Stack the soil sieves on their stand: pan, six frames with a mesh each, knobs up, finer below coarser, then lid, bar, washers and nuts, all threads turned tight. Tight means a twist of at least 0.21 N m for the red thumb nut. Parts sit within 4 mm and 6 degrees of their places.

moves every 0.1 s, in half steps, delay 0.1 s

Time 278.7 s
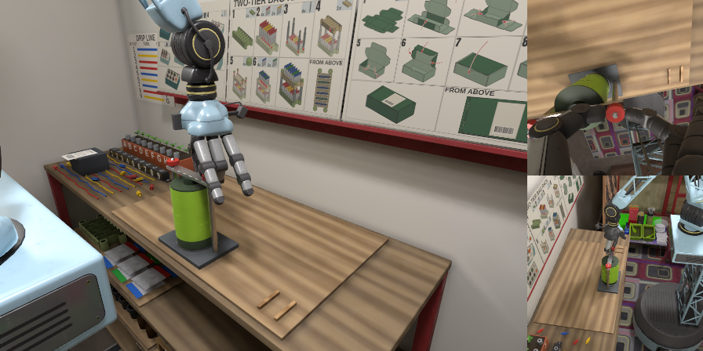C522 R468572418500600500551500414025t500475658i530624657m500524661r470621660e412413373

R501504498500530500500t500508495i500493506m500485492r500499501
R500502500500530500500t500513493i500492506m500480489r500495504
R500502500500518500500t500512494i500492506r500493505
Rt500513494i500492506m500481490r500492506
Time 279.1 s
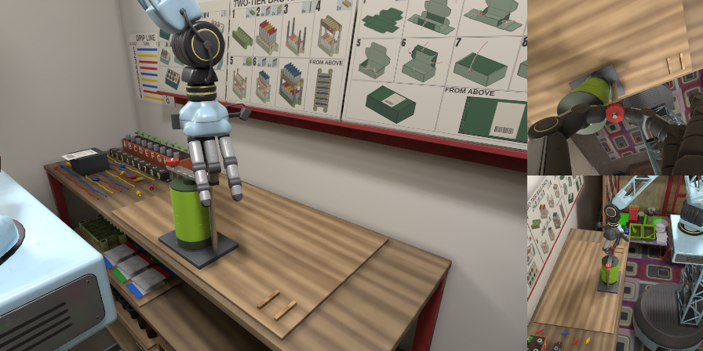C522 R467572418500600500533500405023t500475657i530619662m500521659r470618663e409414375

Rt500512495i500492505r500492505
R500500500i500492505r500492505
Ri500492505
Ri500492505r500493504
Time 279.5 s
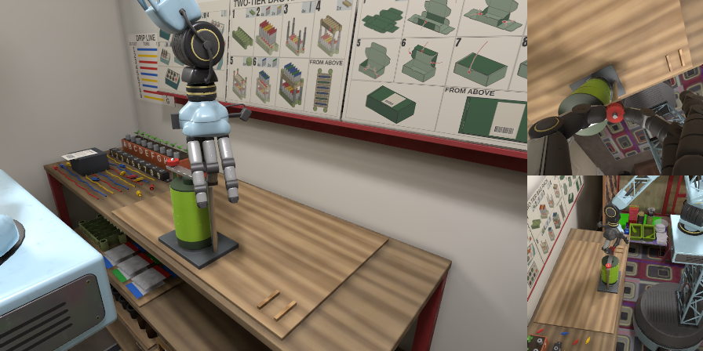C522 R467572418500600500530500405022t500476657i530609668m500521659r470608670e409414375

R500500500500514500500i500492504r500493504
R500500500500536500500i500492504
R500502500500538500500t500513494i500493504m500480490r500496502
R501502498500520500500
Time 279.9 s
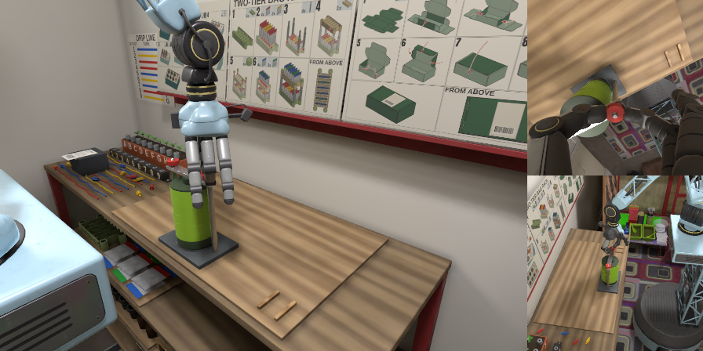C522 R467572418500600500518500402021t500476657i530599673m500521659r470601674e407414376

hold
Rr500498501
R500502500
R500502500500506500500
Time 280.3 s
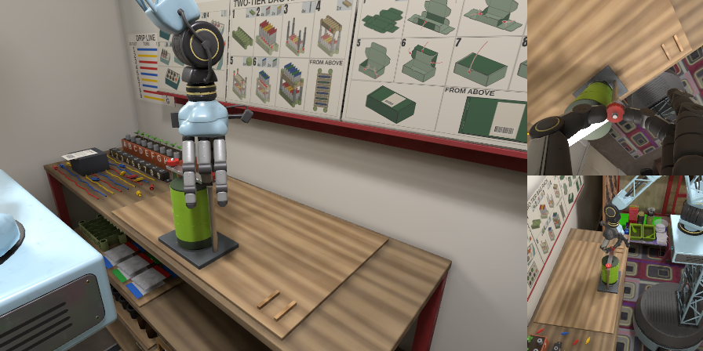C522 R467572418500600500510500401020t500477657i530595676m500520659r470598675e406415376

R500502500500514500500
R500502500500514500500
hold
hold
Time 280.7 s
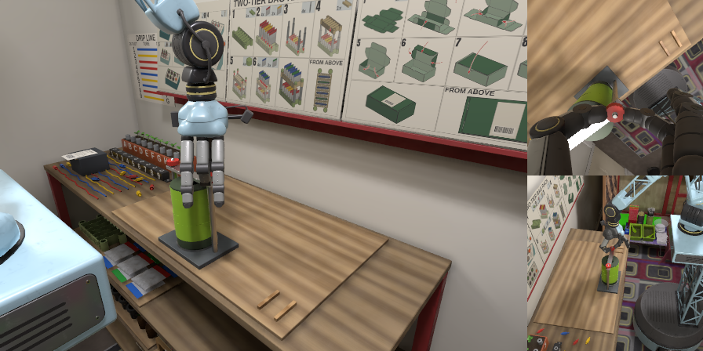C522 R467572418500600500503500400020t500477657i530595676m500521659r470597676e405415377

R501502498500510500500
R501502498500516500500
R500502500500512500500
hold
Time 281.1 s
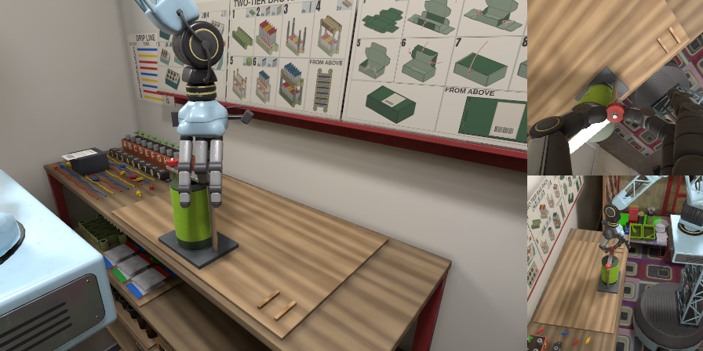C522 R467572418500600500497500400020t500477657i530595676m500521659r470597676e404416377

hold
R500502500502510501500
R500502500502516501500
R501502498500514500500
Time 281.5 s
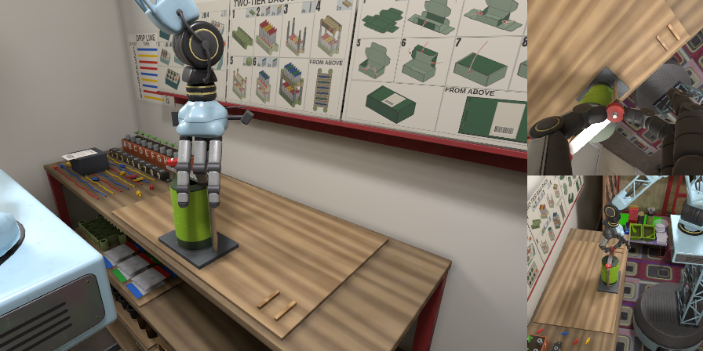C522 R467572418500600500493500400021t500477657i530595676m500521659r470597676e404416377

hold
hold
Rt500509496m500485494r500499500
R500504500t500503498m500494498
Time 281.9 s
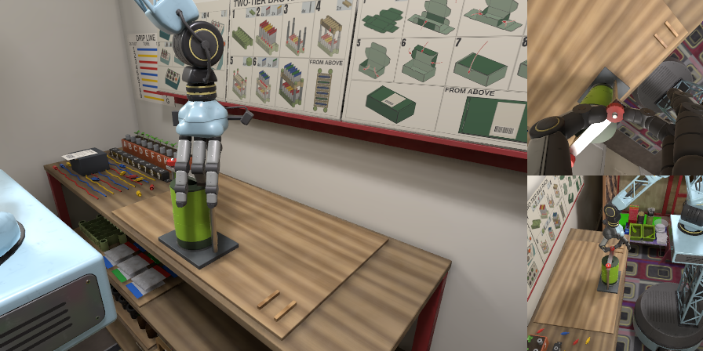C522 R467572418500600500490500401021t500476657i530595676m500521659r470597676e403416378

Rt500499500m500499500r500501500
R500500500m500500499r500501500
R500484500t500499500m500500499
R498464496500500500500m500500499
R485448482500490500500t500497499m500502499
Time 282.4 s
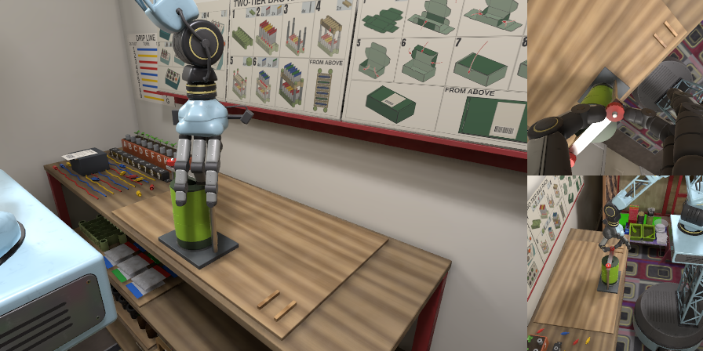C522 R468570418500600500489500401025t500474658i530595676m500523660r470597676e403416376

R470444469500480500500t500494500i500511494m500507501r500510494
R461452458500474500500t500491500i500517491m500510501r500515491
R456462452500472500500t500491501i500523486m500510501r500516490
R456470455498472499500i500516489r500516489
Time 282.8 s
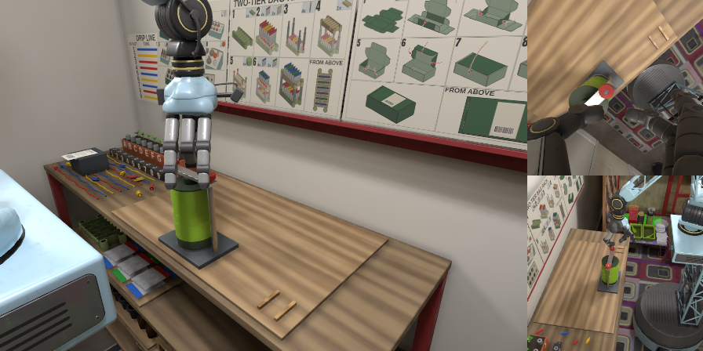C522 R462559412500600501502501400034t500470657i530604672m500528659r470605671e402407359

R461476461498474499500i500510492r500513490e512470413
R466480464497476500500i500505496r500509492e528474417
R467482467499480502500t500499500i500508493r500505495e555474411
R471482468499482502500e574476408
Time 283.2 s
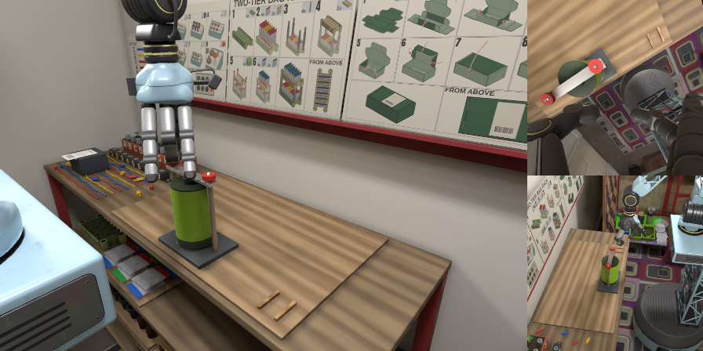C522 R453552403500600500522500402047t500464658i530618663m500534660r470622660e406399339

R478488475500484500500i500505496
R488496489
Rr500501500
hold
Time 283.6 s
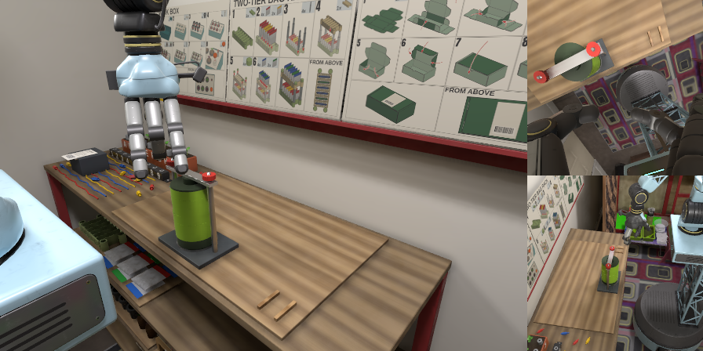C522 R449549397500600501532501405047t500463658i530624657m500534660r470624657e419396324

R502504501
hold
hold
hold
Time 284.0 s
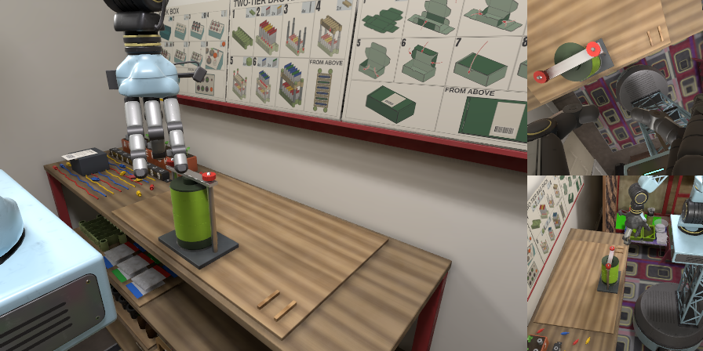C522 R449549398500600501532500405047t500463658i530625657m500534660r470625657e418396325

hold
R500504503
hold
hold
hold
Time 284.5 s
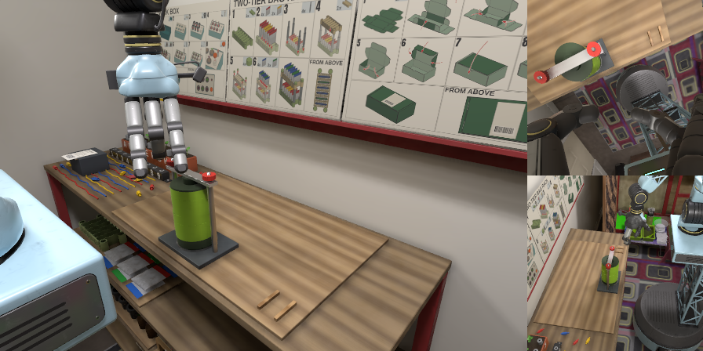C522 R449549398500600501532500405047t500463658i530625657m500534660r470625657e418396325

hold
hold
hold
hold
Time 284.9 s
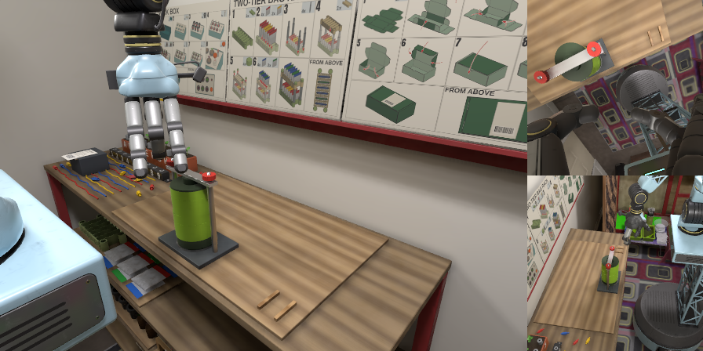C522 R449549398500600501532500405047t500463658i530625657m500534660r470625657e418396325

hold
hold
hold
hold
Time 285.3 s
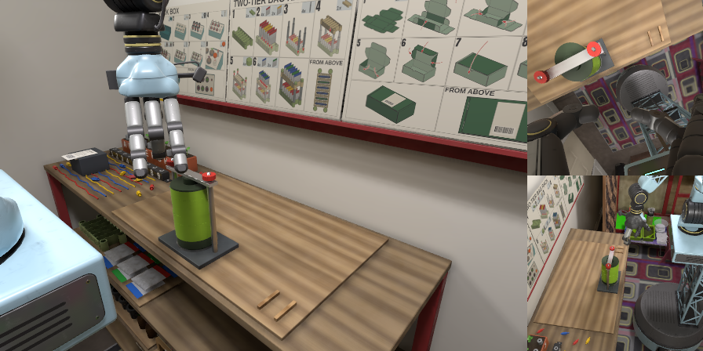C522 R449549398500600501532500405047t500463658i530625657m500534660r470625657e418396325

done
